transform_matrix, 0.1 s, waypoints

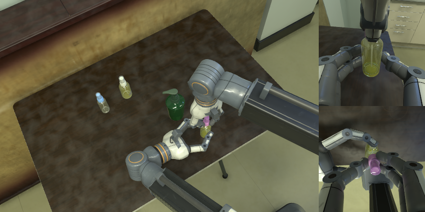R 585 105 143, 0 -4 -100, 2 -100 4, 9, tips 0 -12 145, 12 15 146, -12 13 146. L 584 106 88, 5 -98 -21, -100 -5 1, 26, tips 0 21 145, 12 -22 146, -12 -22 146. Camera 268 363 983, 46 -17 -87, -50 -86 -9
right matrix: 1.000 0.021 0.001 0.585 0.021 -0.999 -0.040 0.105 0.000 0.040 -0.999 0.143; gripper: 0.009; thumb: 0.000 -0.012 0.145; index: 0.012 0.015 0.146; middle: -0.012 0.013 0.146
left matrix: 0.019 -0.999 0.047 0.584 -0.207 -0.050 -0.977 0.106 0.978 0.009 -0.207 0.088; gripper: 0.026; thumb: 0.000 0.021 0.145; index: 0.012 -0.022 0.146; middle: -0.012 -0.022 0.146

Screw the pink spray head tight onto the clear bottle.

right matrix: 0.888 -0.459 0.000 0.585 -0.459 -0.888 -0.040 0.104 0.018 0.035 -0.999 0.143; gripper: 0.000; thumb: 0.000 0.004 0.138; index: 0.012 0.002 0.140; middle: -0.012 0.000 0.141
left matrix: 0.019 -0.998 0.063 0.584 -0.200 -0.066 -0.977 0.106 0.980 0.006 -0.201 0.088; gripper: 0.011; thumb: 0.000 0.003 0.138; index: 0.012 -0.007 0.141; middle: -0.012 -0.006 0.141
